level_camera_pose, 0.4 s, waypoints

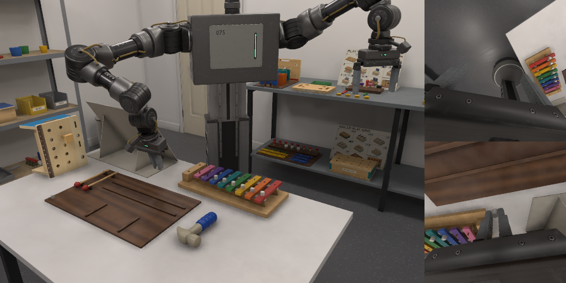R -216 534 1150, 13 97 22, -85 0 53, 13. L 498 242 1049, 0 100 0, -99 0 -14, 110. Base. Camera 643, -1 36 93, 100 3 0
R446634538513597522415500553013 L624561512500600500401500486110 B500500500

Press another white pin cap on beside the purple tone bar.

R478634538515597521419500558000
